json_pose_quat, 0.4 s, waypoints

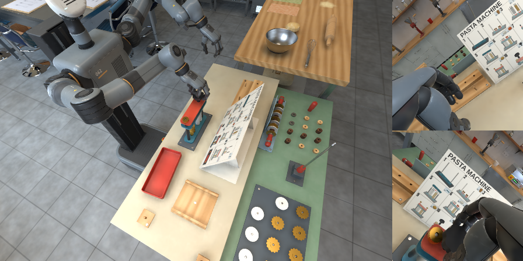R 544 81 239, 0 -2 -100, 100 -2 0, 48, tips 17 14 124, 26 78 125, 6 79 125, -14 43 56. L 503 342 284, 0 1 -100, -100 1 0, 36, tips 17 -21 123, 26 -73 124, 6 -73 124, -13 -40 66. Base. Camera 813 -449 857, -26 47 -85, 91 42 -5
{"right": {"position": [0.544, 0.081, 0.239], "rotation": [0.007, 0.713, 0.701, -0.004], "gripper": 0.048, "thumb": [0.017, 0.014, 0.124], "index": [0.026, 0.078, 0.125], "middle": [0.006, 0.079, 0.125], "ring": [-0.014, 0.043, 0.056]}, "left": {"position": [0.503, 0.342, 0.284], "rotation": [0.002, -0.704, 0.710, 0.004], "gripper": 0.036, "thumb": [0.017, -0.021, 0.123], "index": [0.026, -0.073, 0.124], "middle": [0.006, -0.073, 0.124], "ring": [-0.013, -0.040, 0.066]}, "base": [0.000, 0.000, 0.000]}

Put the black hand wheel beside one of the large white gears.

{"right": {"position": [0.544, 0.081, 0.236], "rotation": [0.002, 0.716, 0.698, 0.000], "gripper": 0.034, "thumb": [0.018, 0.028, 0.122], "index": [0.026, 0.071, 0.124], "middle": [0.006, 0.073, 0.123], "ring": [-0.013, 0.043, 0.056]}, "left": {"position": [0.502, 0.342, 0.284], "thumb": [0.017, -0.020, 0.123], "index": [0.025, -0.072, 0.124]}, "base": [0.000, 0.000, 0.001]}
